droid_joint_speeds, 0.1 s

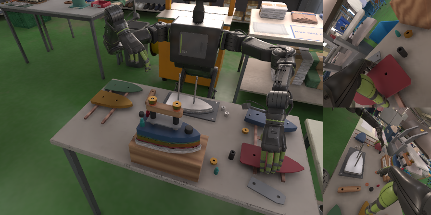R joints 86 37 -40 87 96 -101 -13, 486 -162 223, -3 2 -100, 41 91 0, 96, tips 15 -11 123, 24 105 124, 6 105 125, -10 40 66, -22 39 59. L joints 101 47 -110 59 87 -47 12, 668 419 25, 2 14 -99, -100 3 -2, 96, tips 14 13 123, 21 -106 124, 4 -103 125, -13 -102 122, -27 -97 106. Torso joints 233. Base. Camera 1245 217 667, -72 -26 -64, -34 94 0

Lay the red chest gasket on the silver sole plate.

[0.00, 0.00, 0.00, 0.00, 0.00, 0.00, 0.00, 0.00, 0.000, 0.000, 0.000, 0.000, 0.000, 0.000, 0.000, 0.000, 0.000, 0.000, 0.000, 0.000, 0.000, 0.000, 0.000, 0.27, -0.02, 0.07, -0.02, 0.08, -0.31, -0.10, 0.09, 0.000, 0.000, 0.000, 0.000, 0.000, 0.000, 0.000, 0.000, 0.000, 0.000, 0.000, 0.000, 0.000, 0.000, 0.000, -0.001, 0.000, 0.000, 0.00]
